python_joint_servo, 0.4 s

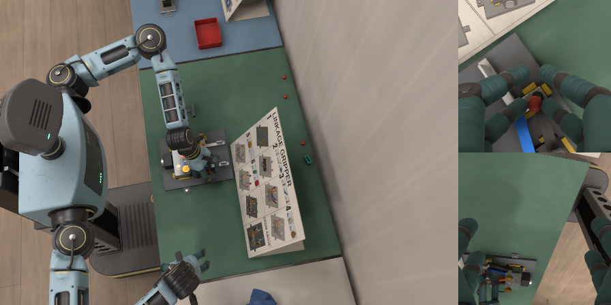R joints 73 100 -68 130 -70 86 21, 322 -323 189, -4 26 -96, -99 -17 -1, 103, tips 19 -60 131, 19 59 131, -19 60 131, -19 -60 131. L joints 96 24 -115 113 -118 55 -25, 442 -12 69, 34 -24 -91, -59 -81 -1, 7, tips 19 11 131, 19 -12 130, -19 -14 130, -19 15 130. Torso joints 704. Base. Camera 444 -463 1371, 5 36 -93, 98 -18 -2
right.servo_j([1.280, 1.743, -1.193, 2.272, -1.229, 1.506, 0.366])
right.gripper.move(0.103)
right.move_thumb(0.019, -0.060, 0.131)
right.move_index(0.019, 0.059, 0.131)
right.move_middle(-0.019, 0.060, 0.131)
right.move_ring(-0.019, -0.060, 0.131)
left.servo_j([1.672, 0.416, -1.999, 1.975, -2.067, 0.954, -0.440])
left.gripper.move(0.007)
left.move_thumb(0.019, 0.011, 0.131)
left.move_index(0.019, -0.012, 0.130)
left.move_middle(-0.019, -0.014, 0.130)
left.move_ring(-0.019, 0.015, 0.130)
torso.move(0.704)
base.move(0.000, 0.000, 0.000)

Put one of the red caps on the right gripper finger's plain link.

right.servo_j([1.281, 1.744, -1.194, 2.271, -1.228, 1.506, 0.365])
right.move_index(0.019, 0.060, 0.131)
left.servo_j([1.666, 0.405, -1.997, 1.970, -2.074, 0.953, -0.431])
left.move_middle(-0.019, -0.013, 0.130)
left.move_ring(-0.019, 0.013, 0.131)
base.move(0.000, 0.000, -0.001)
